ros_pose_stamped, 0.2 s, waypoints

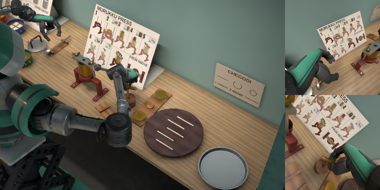R 505 -226 121, 0 0 -100, 96 26 0, 13, tips 15 33 124, 23 60 125, 6 62 125, -10 42 57, -22 42 51. L 481 220 222, -8 -38 -92, -98 20 1, 42, tips 15 -18 124, 24 -75 125, 7 -75 125, -10 -41 66, -22 -39 59. Base. Camera -408 -1111 1445, 51 44 -74, 62 -78 -4
right_pose: {position: {x: 0.5050, y: -0.2260, z: 0.1206}, orientation: {x: 0.607, y: 0.795, z: -0.002, w: 0.001}}
right_gripper: {position: 0.0130}
right_thumb: {thumb_x: 0.0151, thumb_y: 0.0331, thumb_z: 0.1238}
right_index: {index_x: 0.0232, index_y: 0.0602, index_z: 0.1250}
right_middle: {middle_x: 0.0065, middle_y: 0.0620, middle_z: 0.1248}
right_ring: {ring_x: -0.0096, ring_y: 0.0415, ring_z: 0.0566}
right_little: {little_x: -0.0218, little_y: 0.0416, little_z: 0.0512}
left_pose: {position: {x: 0.4808, y: 0.2198, z: 0.2225}, orientation: {x: 0.620, y: -0.759, z: 0.124, w: 0.156}}
left_gripper: {position: 0.0419}
left_thumb: {thumb_x: 0.0153, thumb_y: -0.0183, thumb_z: 0.1242}
left_index: {index_x: 0.0236, index_y: -0.0751, index_z: 0.1255}
left_middle: {middle_x: 0.0065, middle_y: -0.0753, middle_z: 0.1254}
left_ring: {ring_x: -0.0098, ring_y: -0.0405, ring_z: 0.0659}
left_little: {little_x: -0.0216, little_y: -0.0394, little_z: 0.0593}
base: {forward: 0.0000, left: 0.0000, turn_left: 0.000}

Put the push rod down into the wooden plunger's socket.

right_pose: {position: {x: 0.5049, y: -0.2261, z: 0.1427}, orientation: {x: 0.607, y: 0.795, z: 0.000, w: 0.000}}
right_gripper: {position: 0.0004}
right_thumb: {thumb_x: 0.0161, thumb_y: 0.0412, thumb_z: 0.1208}
right_index: {index_x: 0.0226, index_y: 0.0577, index_z: 0.1238}
right_middle: {middle_x: 0.0061, middle_y: 0.0580, middle_z: 0.1232}
right_ring: {ring_x: -0.0101, ring_y: 0.0421, ring_z: 0.0560}
right_little: {little_x: -0.0213, little_y: 0.0409, little_z: 0.0519}
left_pose: {position: {x: 0.4808, y: 0.2195, z: 0.2232}, orientation: {x: 0.620, y: -0.759, z: 0.124, w: 0.156}}
left_thumb: {thumb_x: 0.0151, thumb_y: -0.0183, thumb_z: 0.1242}
left_index: {index_x: 0.0234, index_y: -0.0756, index_z: 0.1255}
left_ring: {ring_x: -0.0098, ring_y: -0.0407, ring_z: 0.0645}
left_little: {little_x: -0.0214, little_y: -0.0394, little_z: 0.0593}
base: {forward: 0.0000, left: -0.0003, turn_left: 0.000}
